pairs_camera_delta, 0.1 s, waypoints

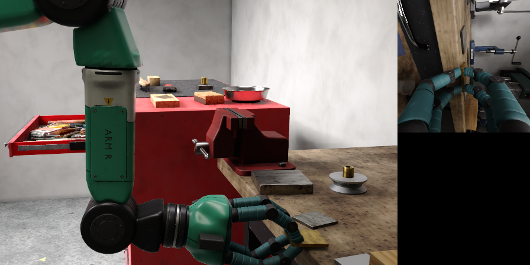R 129 147 653, 99 12 11, 14 -97 -18, 0, tips 18 -9 144, 18 6 143, -18 7 143, -18 -8 144. Camera 281, 0 -98 -19

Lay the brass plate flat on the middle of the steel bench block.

position x=+14 y=-32 z=-5 rotation rx=-0.6 ry=-1.5 rz=+7.6 thumb thumb_x=+0 thumb_y=+16 thumb_z=-8 index index_x=+0 index_y=-23 index_z=-13 middle middle_x=+0 middle_y=-23 middle_z=-13 ring ring_x=+0 ring_y=+26 ring_z=-15
